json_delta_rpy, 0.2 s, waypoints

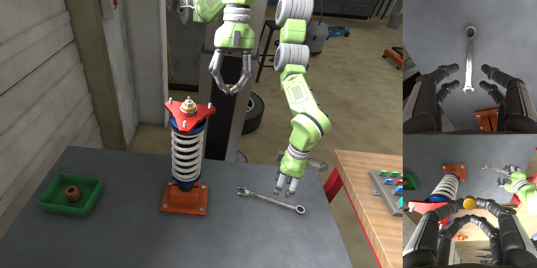R 523 22 416, 28 5 -96, -11 99 2, 16, tips 18 -16 146, 18 16 146, -18 5 146, -18 -5 146. L 541 241 100, 0 0 -100, 98 -18 0, 40, tips 18 28 146, 18 -28 146, -18 -28 146, -18 28 146. Base. Camera 1073 21 726, -75 -8 -65, -16 98 6

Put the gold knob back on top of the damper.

{"right": {"position": {"x": 37.3, "y": -39.9, "z": 33.8}, "rotation": {"roll": -3.3, "pitch": 6.7, "yaw": -6.2}, "grip": 0.01, "thumb": {"thumb_x": 0.0, "thumb_y": 16.7, "thumb_z": -7.0}, "index": {"index_x": 0.0, "index_y": -24.1, "index_z": -11.1}, "middle": {"middle_x": 0.0, "middle_y": -22.0, "middle_z": -12.0}, "ring": {"ring_x": 0.0, "ring_y": 21.9, "ring_z": -12.9}}, "left": {"position": {"x": 0.2, "y": 0.2, "z": -0.4}, "rotation": {"roll": 0.0, "pitch": 0.1, "yaw": 0.0}, "thumb": {"thumb_x": 0.0, "thumb_y": -0.2, "thumb_z": 0.0}, "index": {"index_x": 0.0, "index_y": 0.1, "index_z": 0.1}, "middle": {"middle_x": 0.0, "middle_y": -0.3, "middle_z": 0.0}, "ring": {"ring_x": 0.0, "ring_y": 0.3, "ring_z": -0.1}}, "base": {"forward": 0.1, "left": 0.0, "turn_left": 0.0}}
